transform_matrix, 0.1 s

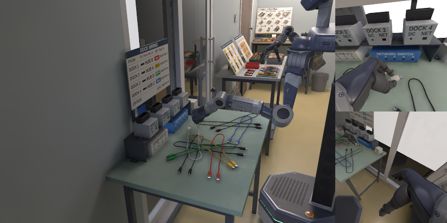R 362 -300 272, -16 34 -93, 90 43 1, 96, tips 15 -12 123, 21 106 124, 4 106 125, -13 107 122, -28 104 102. L 544 424 52, 28 -43 -86, -84 -54 0, 2, tips 15 -34 124, 16 -58 125, 6 -44 64, -10 -41 57, -21 -41 52. Base. Camera -177 1683 714, 55 -74 -38, -81 -58 -6
right matrix: -0.398 0.904 -0.156 0.362 0.837 0.427 0.343 -0.300 0.376 0.006 -0.926 0.272; gripper: 0.096; thumb: 0.015 -0.012 0.123; index: 0.021 0.106 0.124; middle: 0.004 0.106 0.125; ring: -0.013 0.107 0.122; little: -0.028 0.104 0.102
left matrix: 0.465 -0.841 0.276 0.544 -0.722 -0.541 -0.431 0.424 0.512 0.001 -0.859 0.052; gripper: 0.002; thumb: 0.015 -0.034 0.124; index: 0.016 -0.058 0.125; middle: 0.006 -0.044 0.064; ring: -0.010 -0.041 0.057; little: -0.021 -0.041 0.052
base: 0.000 0.000 0.000

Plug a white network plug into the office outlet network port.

right matrix: -0.397 0.904 -0.155 0.362 0.837 0.427 0.343 -0.301 0.377 0.006 -0.926 0.272
left matrix: 0.575 -0.741 0.348 0.554 -0.633 -0.672 -0.385 0.388 0.519 0.001 -0.855 0.090; gripper: 0.000; thumb: 0.017 -0.051 0.118; index: 0.019 -0.041 0.118; middle: 0.006 -0.045 0.063; ring: -0.010 -0.042 0.056; little: -0.021 -0.041 0.051
